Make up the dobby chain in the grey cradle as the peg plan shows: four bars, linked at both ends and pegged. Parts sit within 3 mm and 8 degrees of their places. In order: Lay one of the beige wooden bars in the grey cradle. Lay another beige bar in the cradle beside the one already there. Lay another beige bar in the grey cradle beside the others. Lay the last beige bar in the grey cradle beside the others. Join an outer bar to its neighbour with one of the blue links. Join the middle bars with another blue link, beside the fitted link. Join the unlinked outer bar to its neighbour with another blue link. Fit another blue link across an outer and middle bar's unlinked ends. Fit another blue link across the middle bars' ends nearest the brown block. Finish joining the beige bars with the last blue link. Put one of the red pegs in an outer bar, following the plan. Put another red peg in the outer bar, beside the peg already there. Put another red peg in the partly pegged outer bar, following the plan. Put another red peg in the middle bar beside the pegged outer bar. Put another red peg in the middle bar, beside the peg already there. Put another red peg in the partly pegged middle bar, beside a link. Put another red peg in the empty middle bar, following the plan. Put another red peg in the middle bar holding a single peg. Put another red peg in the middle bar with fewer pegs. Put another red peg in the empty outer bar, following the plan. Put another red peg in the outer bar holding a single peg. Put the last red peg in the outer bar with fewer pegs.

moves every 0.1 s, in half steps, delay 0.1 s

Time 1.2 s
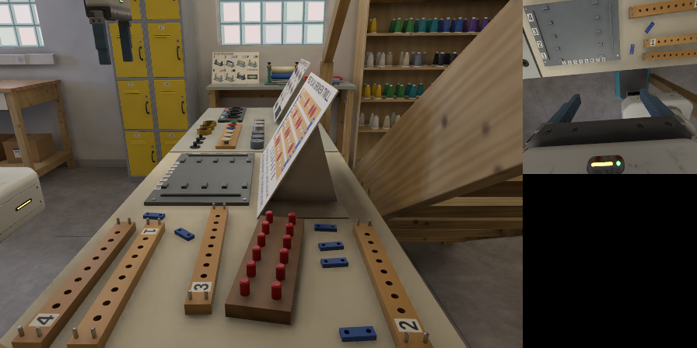C521 R426509448500600499497499400110e361422388

hold
B503500500
B509500500
B513500500
B510500500
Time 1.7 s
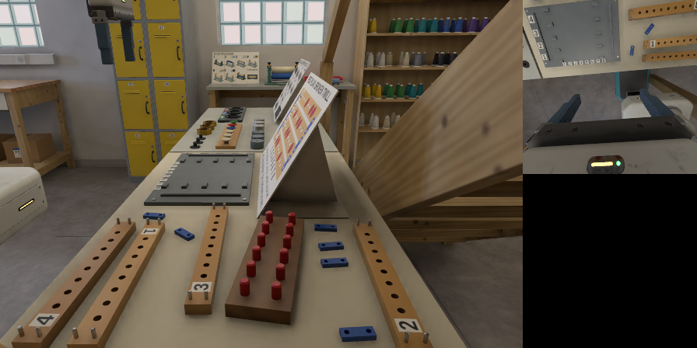C521 R428509448500600499497499400110e362422388

hold
hold
hold
hold
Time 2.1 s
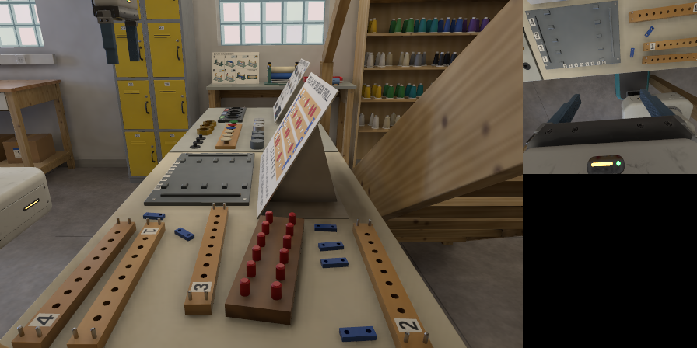C521 R430509448500600499497499400110e365422388

hold
hold
hold
R502502497500502500460
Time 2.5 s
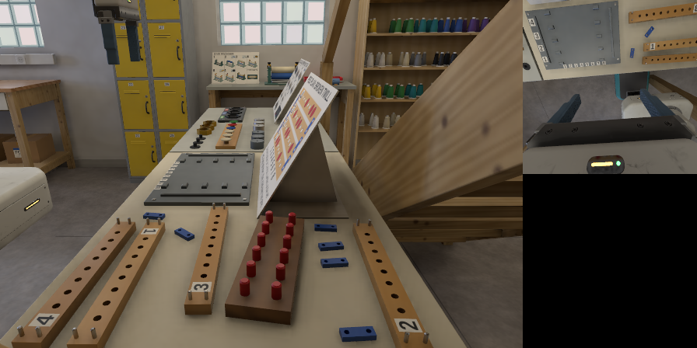C521 R430509448500600499497499400110e365422388

R504512481500510500460
R507524460502522501460
R514542438503534500460
R521554423501544498460
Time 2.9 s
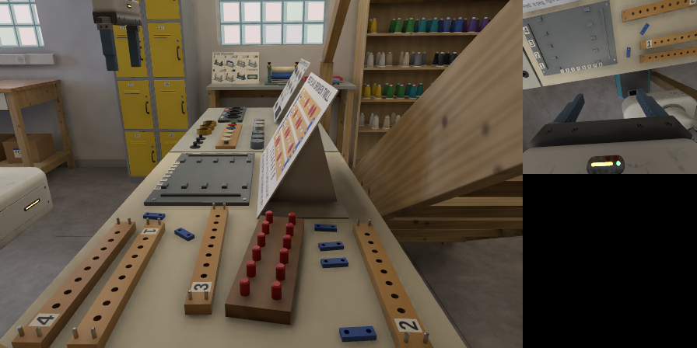C521 R431513442499600500486500401092e364422387

R521562416498548499460
R520564414497548500468
R520566414500548500500
R521566416500548500500
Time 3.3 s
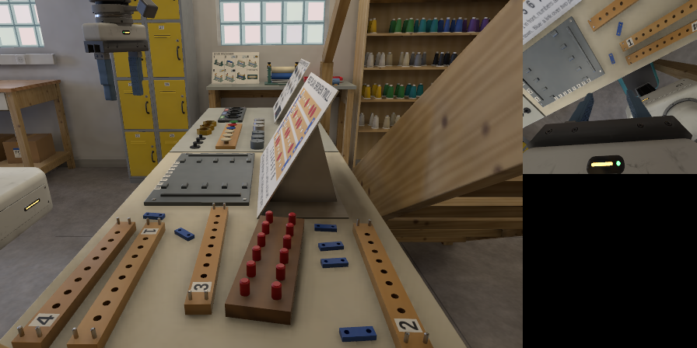C521 R436526424500600500454500411056e364422385

R522566414498548499500
R522566414498548499500
R521564413498548499500
R521564413498548499500
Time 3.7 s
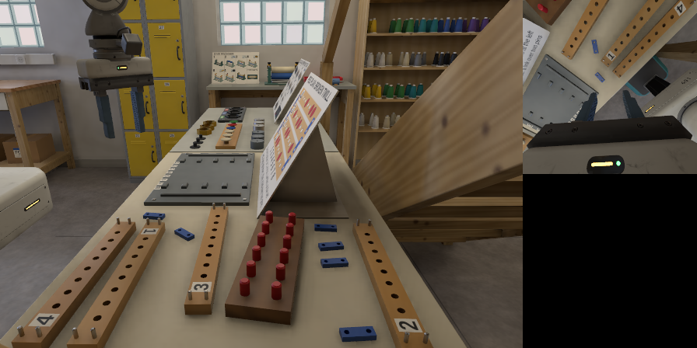C521 R440540406500600501426500433047e370422386

R522566414498548499500
R521566416497548500500
R521566413497546500500
R521566413498546499500
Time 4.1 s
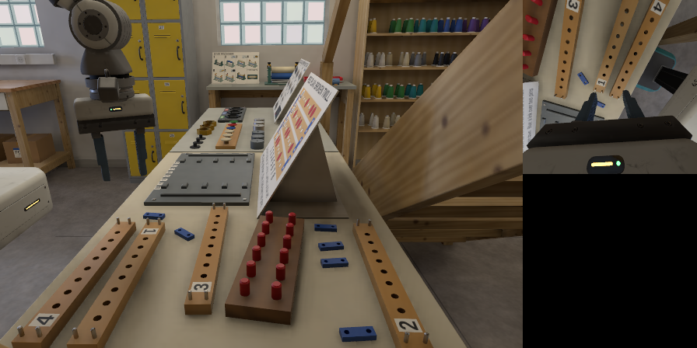C521 R444554389499600500407500463047e382424385

R520568417498546499500
R519570422498544499500
R516568439498534499500
R511560458498522499500
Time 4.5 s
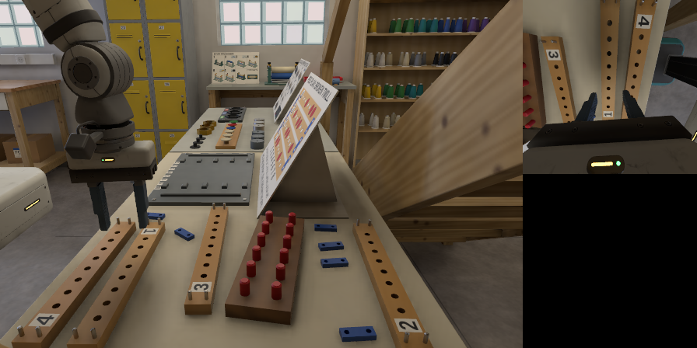C521 R448569372500600500400500494047e398429379

R506544479498512499500
R503528492
R501514498
R500506500
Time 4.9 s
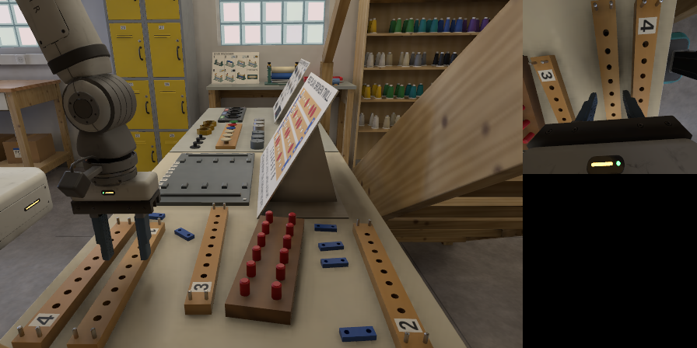C521 R449577368500600500400500502047e408434375

R500502500
hold
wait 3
R499502502
R499508502
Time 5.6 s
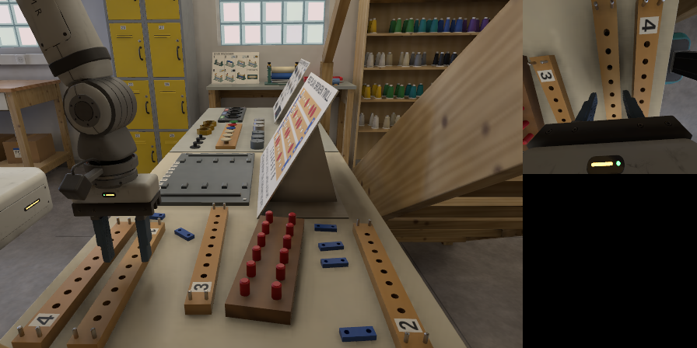C521 R449578368500600500400500502047e409435375

R497510500
R497512500
R497510500
R499510502
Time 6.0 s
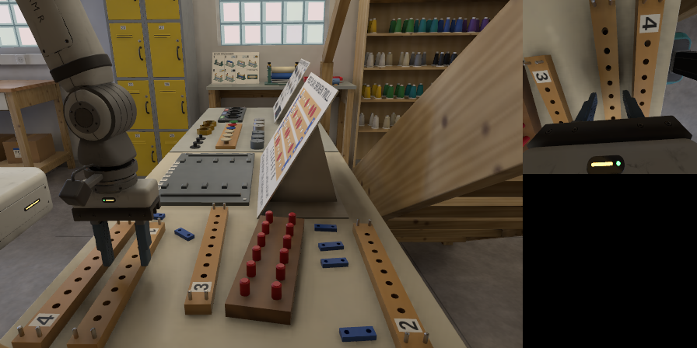C521 R448580368500600500400500502047e410436374

R499512502
R497512500
R497512500
R500510500
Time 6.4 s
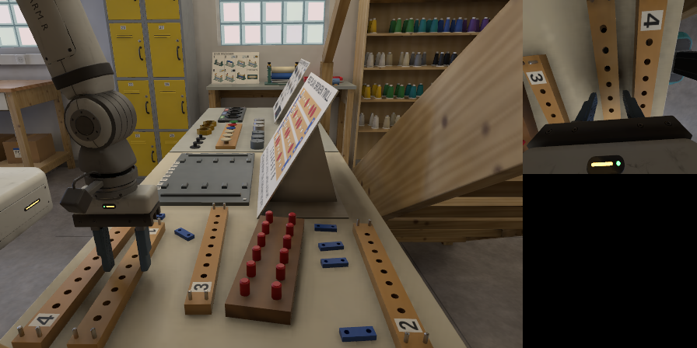C521 R448582368500600500400500502047e412437374

R500510500
R500512500
R500510500
hold
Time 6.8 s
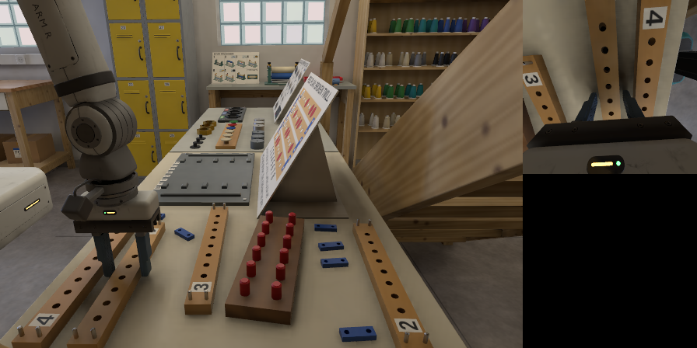C521 R448585368500600500400500502047e415438374

R500500500
R500500500500500500460
R500500500500500500460
R500500500500500500460
R500500500500500500460
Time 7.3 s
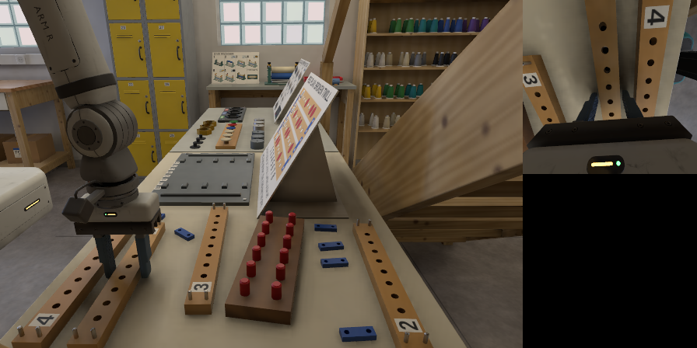C521 R448585368500600500400500502040e415439374

hold
hold
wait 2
R499476502
R498452506
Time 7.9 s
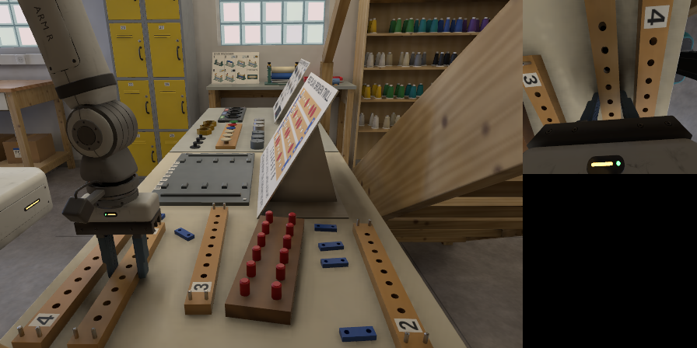C521 R448585368500600500400500502036e415439374

R498430526
R499426552
R501442578502500501500
R500466596
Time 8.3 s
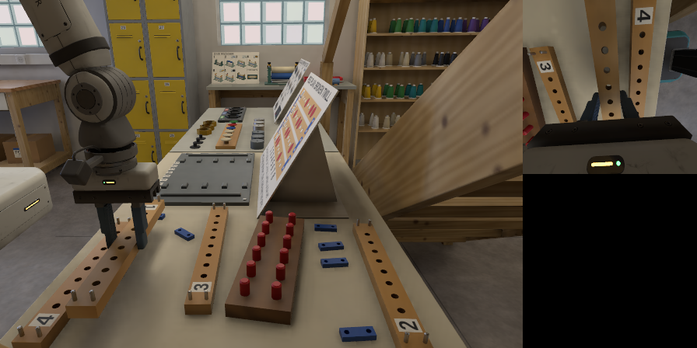C521 R448573374500600500400500502036e403432378

R500486606
R501496608
R500498610
R500500610
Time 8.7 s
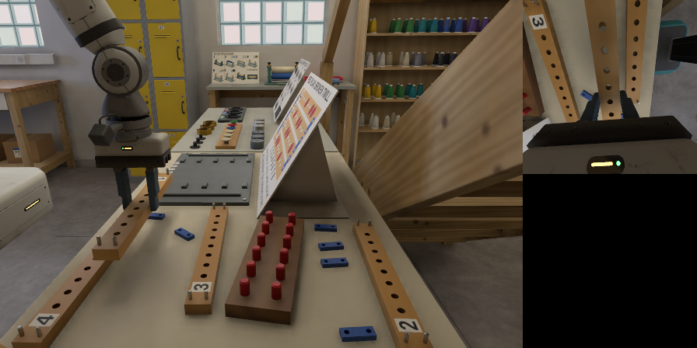C521 R448568395500600499400500502036e399430388

R500500610
R501500608
R501500608
R500500610
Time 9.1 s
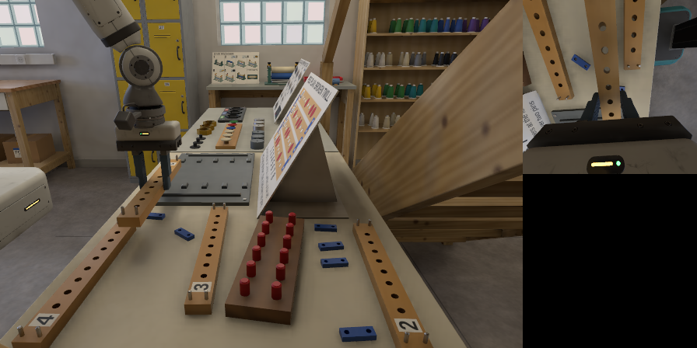C521 R448568417500600499400500502036e400431399

R500502610
R500500610
R501500608
R500500610
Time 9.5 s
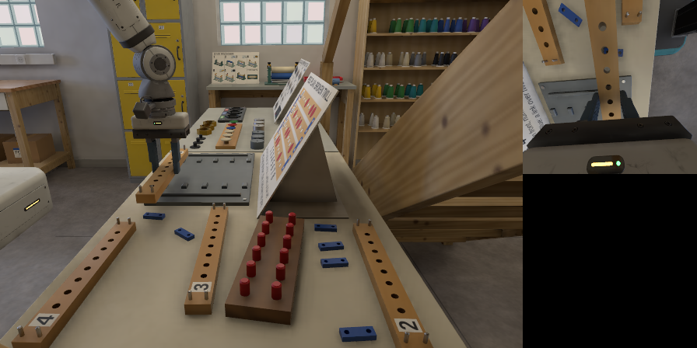C521 R448568440500600499400500502036e401435410

R500502610502500501500
R501502608
R500508606
R500518600
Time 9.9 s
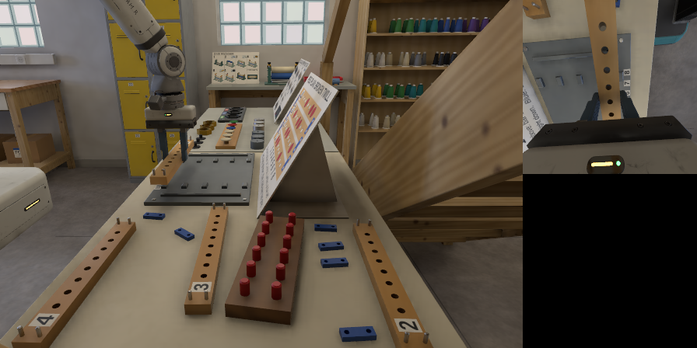C521 R448568463500600499400500502036e402440422

R500532580
R501542551
R500536523
R501524506
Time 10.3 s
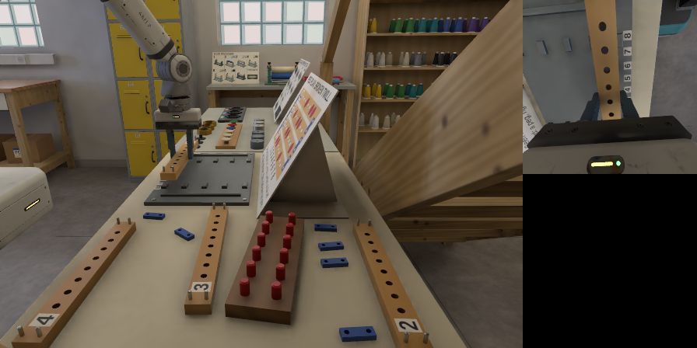C521 R448574480500600499400500502036e405448433

R500512500
R500506500
R500502500
hold
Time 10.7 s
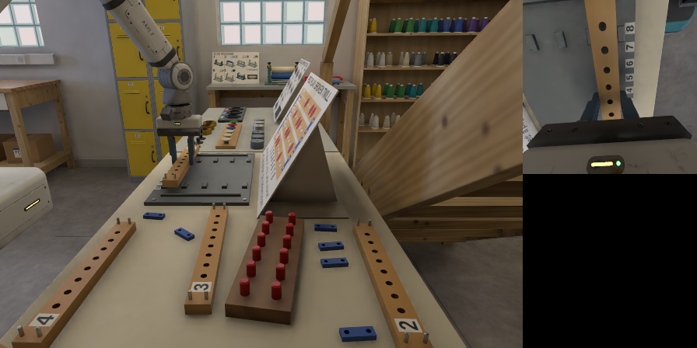C521 R448578481500600500400500502036e406450435

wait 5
R498502499
R498504496500502500500
R498508496
R498508499
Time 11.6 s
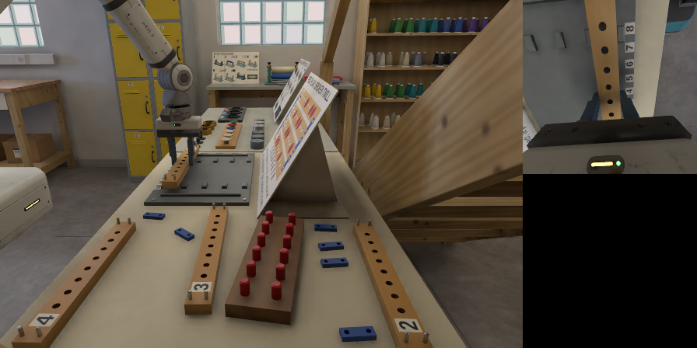C521 R448579481500600500400500502036e406450435

R500508500
R500508500
R500508500
R500508500
